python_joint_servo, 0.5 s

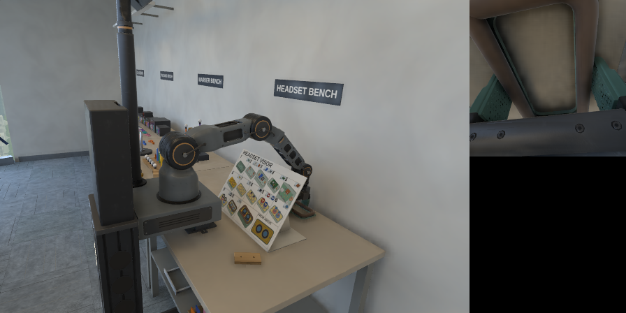R joints 2 71 63 0 46 -93, 632 -18 18, -1 0 -100, 100 2 -1, 94. Torso joints 585. Base. Camera -248 -871 610, 50 82 -29, 86 -51 5
arm.servo_j([0.032, 1.248, 1.097, 0.005, 0.803, -1.622])
arm.gripper.move(0.094)
torso.move(0.585)
base.move(0.000, 0.000, 0.000)

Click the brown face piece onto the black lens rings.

arm.servo_j([0.032, 1.247, 1.098, 0.005, 0.804, -1.617])
arm.gripper.move(0.054)
